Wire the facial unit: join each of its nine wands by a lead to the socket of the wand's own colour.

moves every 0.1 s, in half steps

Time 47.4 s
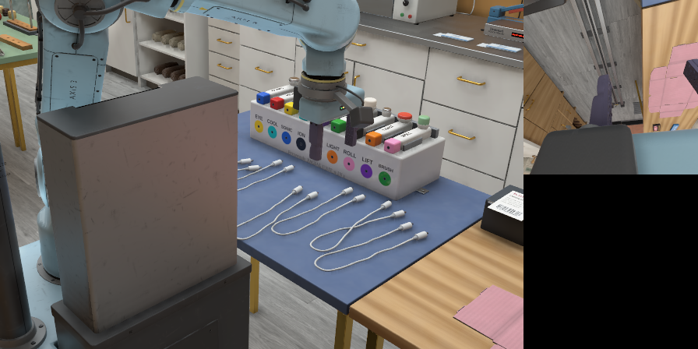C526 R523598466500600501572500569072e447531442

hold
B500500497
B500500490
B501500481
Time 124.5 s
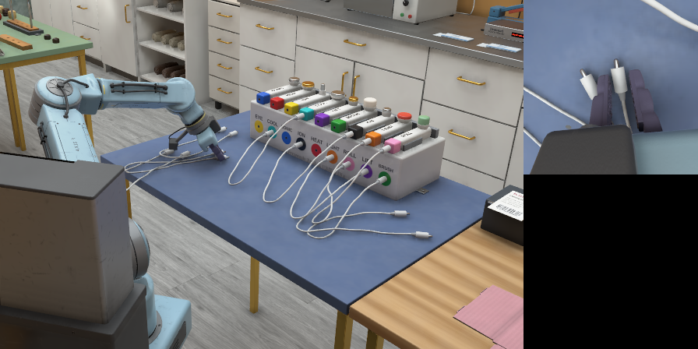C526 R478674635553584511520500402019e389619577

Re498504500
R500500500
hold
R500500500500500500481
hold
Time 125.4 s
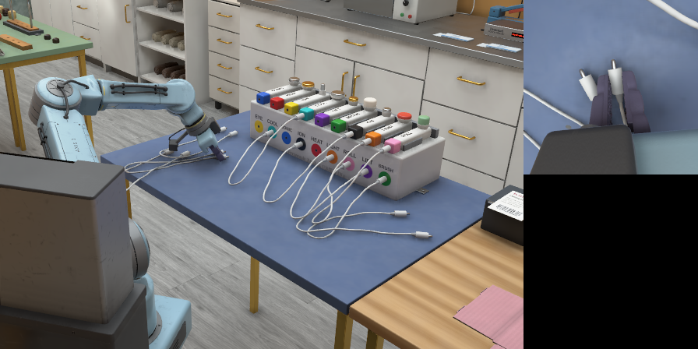C526 R478674635553584511520500402012e389619577

R500496500
R504474501
R513454501500498500500
R525456503493490497500
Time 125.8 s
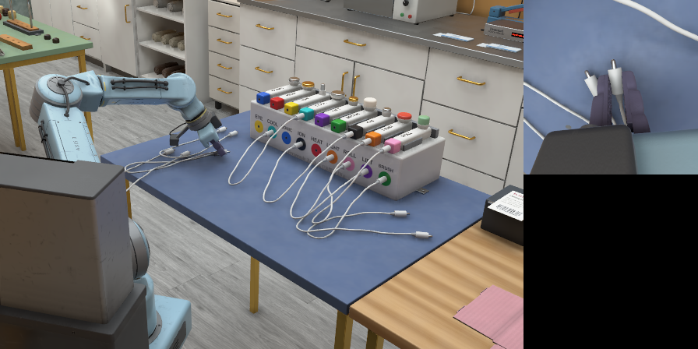C526 R479669635553584511520500402012e390617577

R538470506484482491500
R551478509479476488500
R560480511477474489500
R564482511477474489500
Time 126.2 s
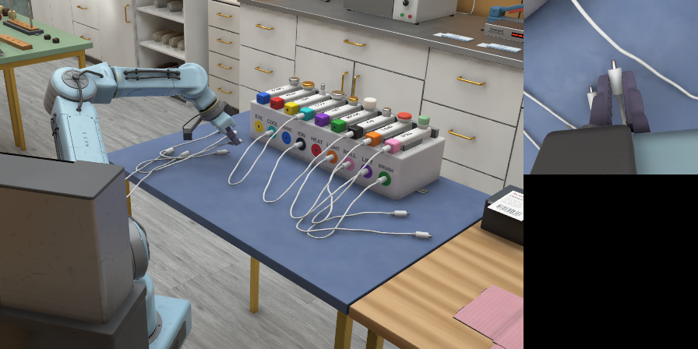C526 R490663637557582508536484408012e399614579

R562486511479474488500
R559490510479472486500e538504516
R559496510479474486500e537510519
R559506510479476488500e541512518
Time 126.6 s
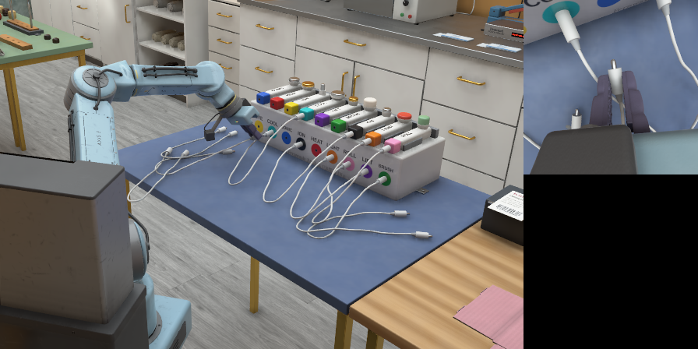C526 R503661639563577506550465421012e408614583

R561514509479476488500
R551518509483478489500
R538514506488484492500
R521508502493492495500
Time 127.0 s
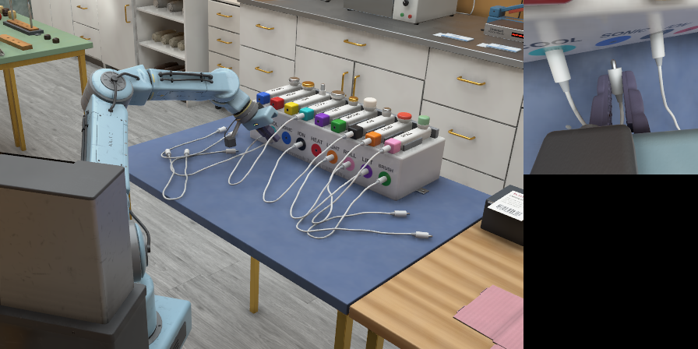C526 R514665640568573506559451435012e416617586

R506502501
hold
hold
R505502505
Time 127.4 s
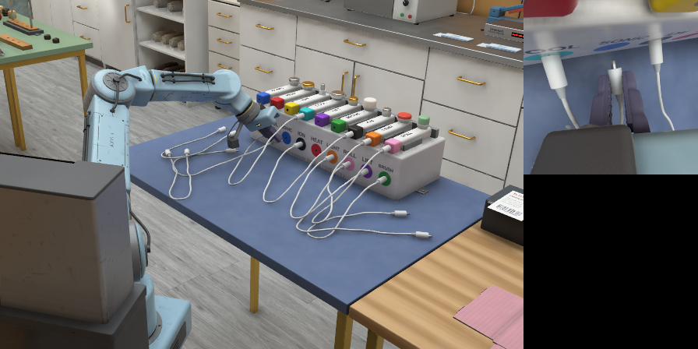C526 R515665640568573506559450436012e417617586

R511502512
R516502515
R518500515
R516500515
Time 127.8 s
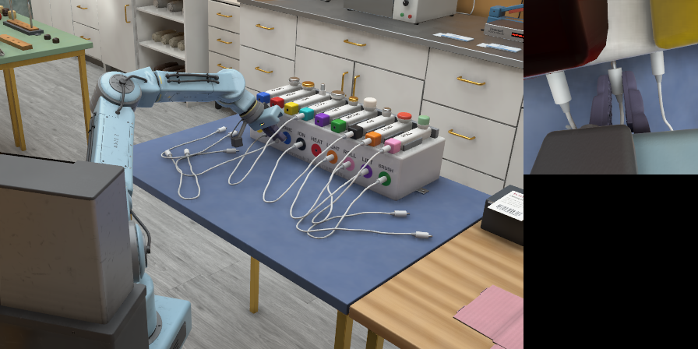C526 R518665643568573505559450436012e420619588

R516500519
R514500515
R509500512502496500500
R504500507
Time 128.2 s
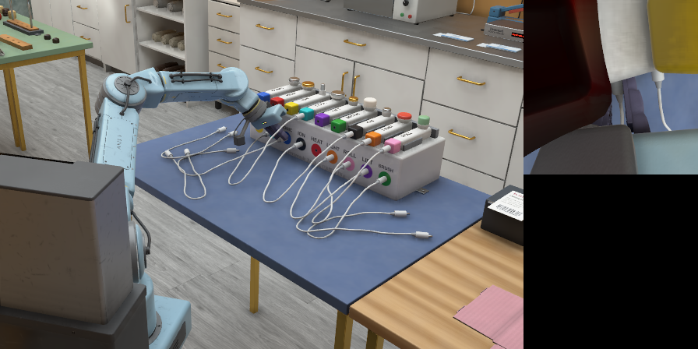C526 R519665644568573505558450436012e423620589

R498500502
R496500501
hold
hold
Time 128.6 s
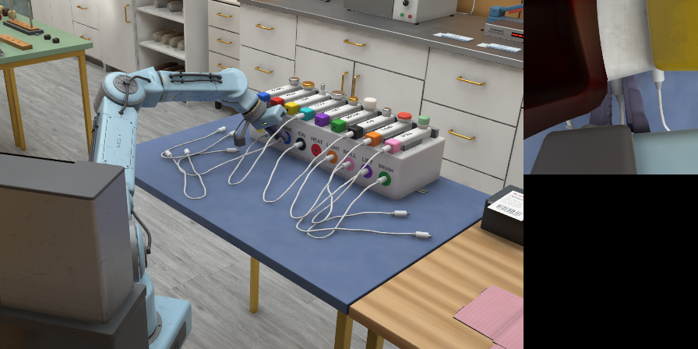C526 R519665644568573506559450436012e422619588

R496500501500500500510
R496500501500500500507
hold
hold
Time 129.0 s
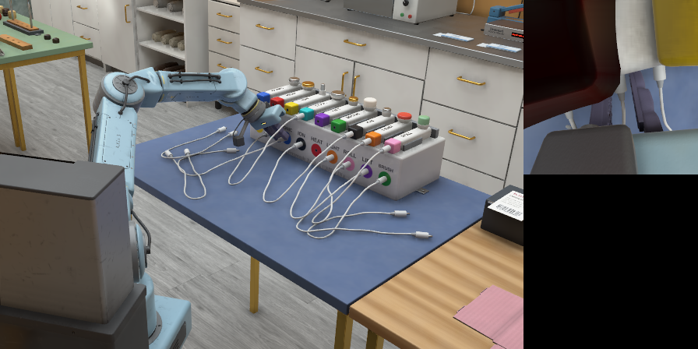C526 R519665644568573506559450436019e421619588

R492492500
R476478501
R459466509503498503500
R450462523508496510500
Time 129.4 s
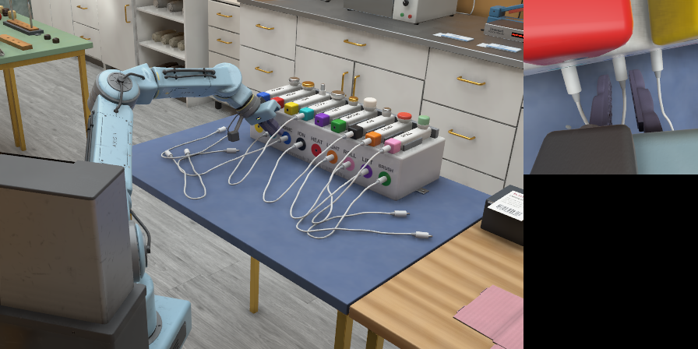C526 R514661645567573507560451436019e418616586

R438472536516496517500
R428488546519494520500e487480487
R424502554521492522500
R422506556522492524500
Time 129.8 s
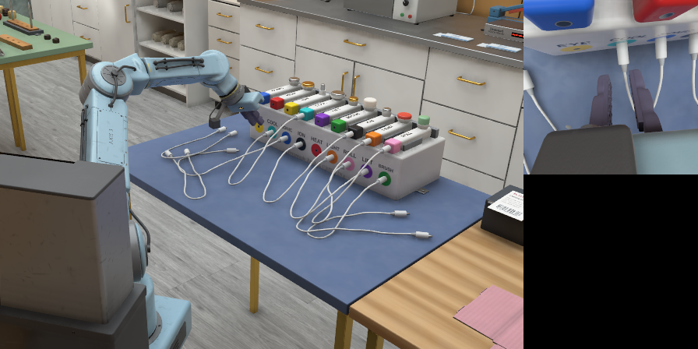C526 R499658655556580521569470434019e416611583

R424504554522494524500
R424506554522494524500
R429506550519492520500
R440502542516494519500
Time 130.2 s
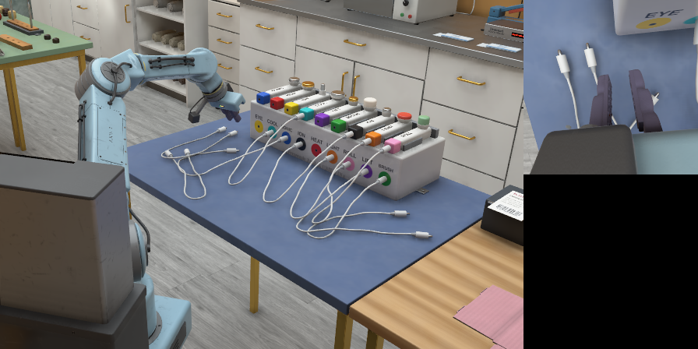C526 R483659666540584536575492434019e415609581

R459502527511496514500
R482500512
R497500503
hold
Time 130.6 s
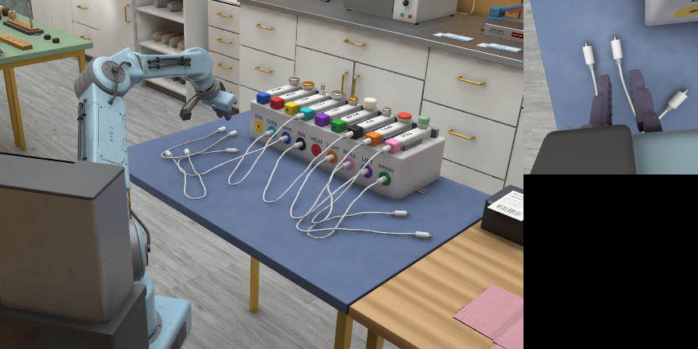C526 R477659670535584541576500436019e415608581

hold
hold
R516518519
R529538539
R528556535e524550534
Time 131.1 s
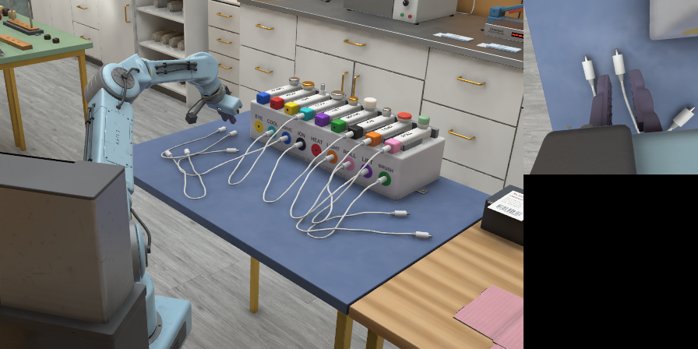C526 R481663674535584541576500435019e419613585

R514556517
R506550507
R504540501
R500518500
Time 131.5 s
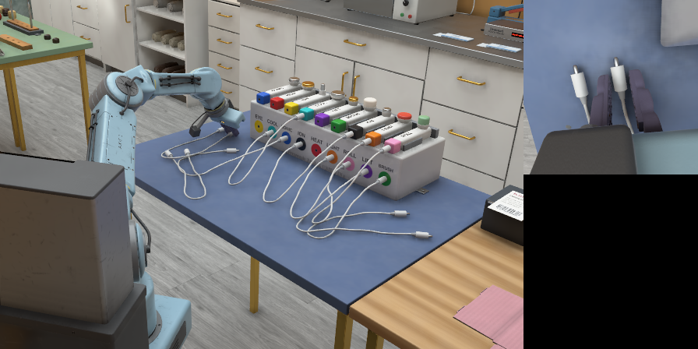C526 R483674677535584541576500436019e420619588

R498506500
hold
R500500500
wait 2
R500500500500500500481
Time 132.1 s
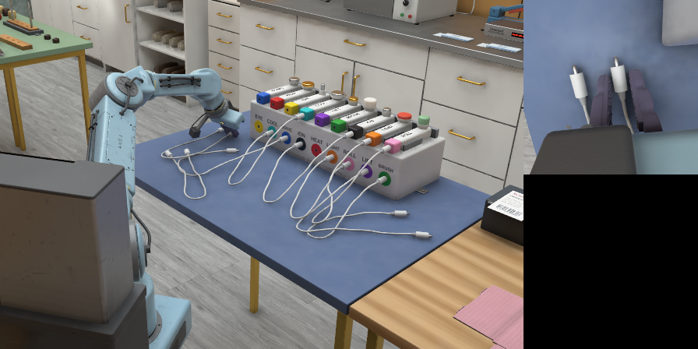C526 R483674677535584541576500436019e420619588

hold
hold
hold
hold
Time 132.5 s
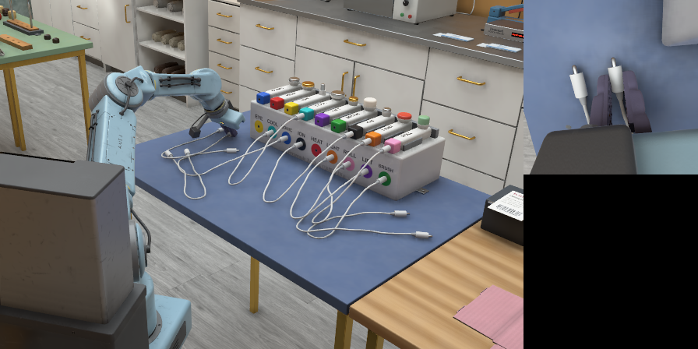C526 R483674677535584541576500436013e420619588

hold
R500484500
R498458498
R490430494
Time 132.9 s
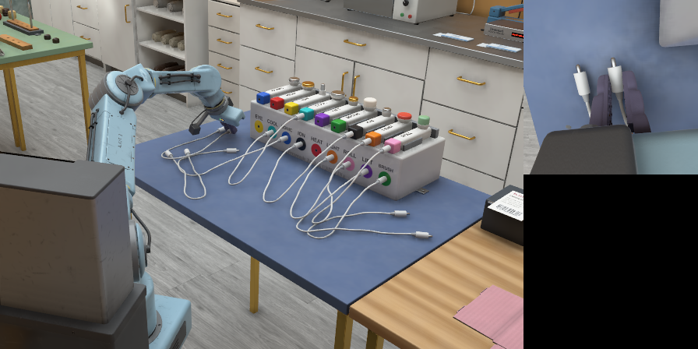C526 R482670677535584541576500436012e420618587

R481412488
R474402483
R469398482e484462473
R465396481
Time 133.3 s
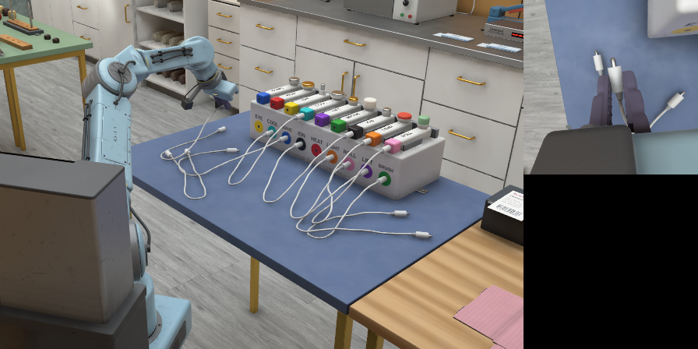C526 R477650673535584541577500436012e418609582

R467400481
R469398480
R469398480
R479402472500502500500
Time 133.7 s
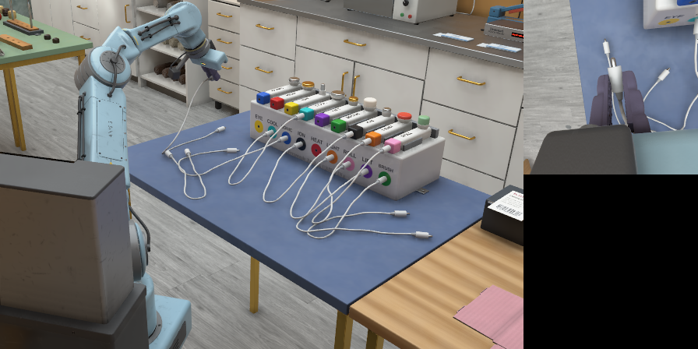C526 R470627669535584541576500436012e417600576

R503410458500504500500
R533436446500506500500
R564472437500510500500e506466470
R583506441500512500500e505476478
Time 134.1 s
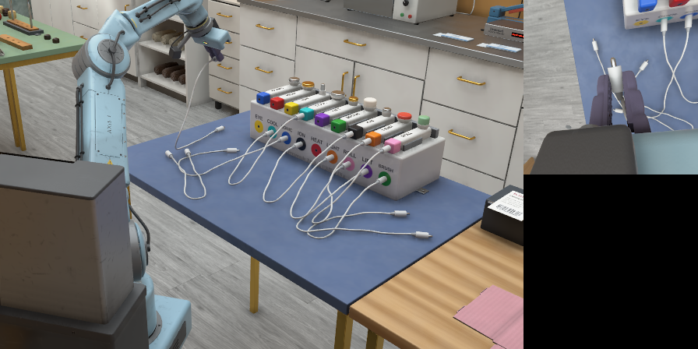C526 R476614657537584539573500432012e418592569

R589530450500512500500e512486489
R586552461498510500500
R575572477
R562584495
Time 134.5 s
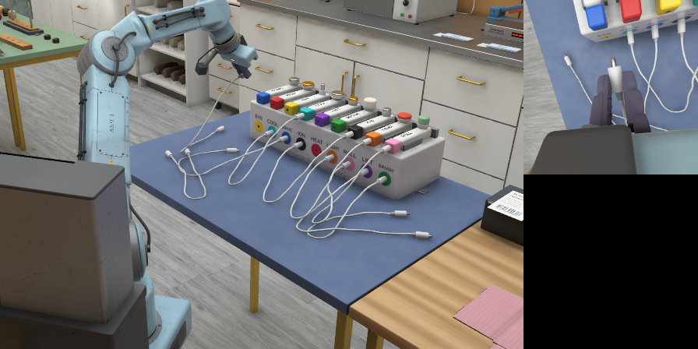C526 R494624649539585536568500427012e422591568

R554590504
R545584509
R535568509
R522544505
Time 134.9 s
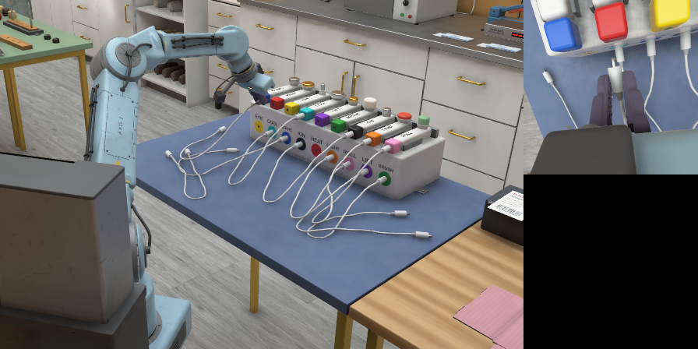C526 R504642650539585536568500427012e427596573

R509520502
hold
R500498500
hold
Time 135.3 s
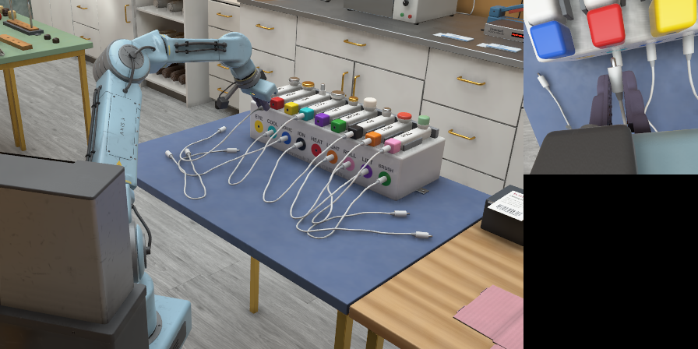C526 R506644650539585536568500427012e428597574

R500500500
R500500502
R505500505
R510500510e506512511
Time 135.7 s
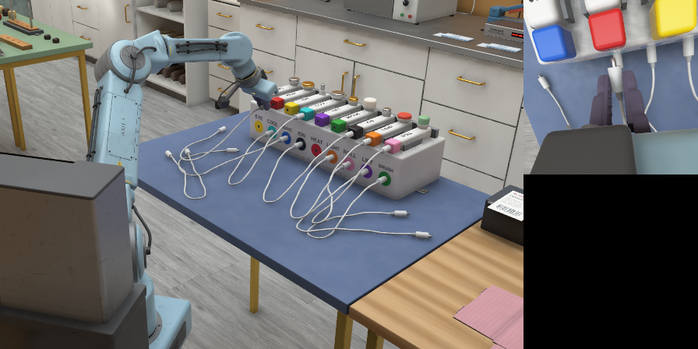C526 R506644651539585536568500427012e428597575

R515500513
R516500517
R518500515502500500500
R518502517
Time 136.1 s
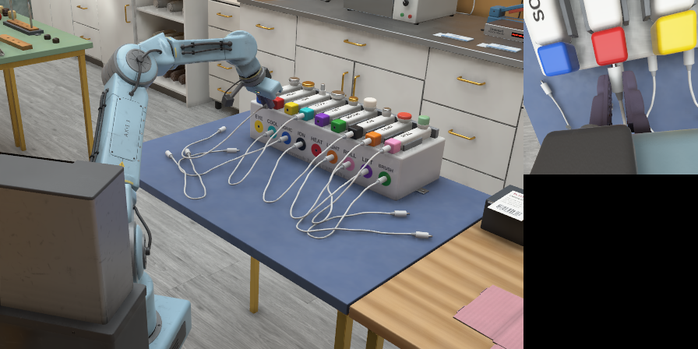C526 R509644654539585536568500427012e431600577

R516500515
hold
R505500505
R502500500
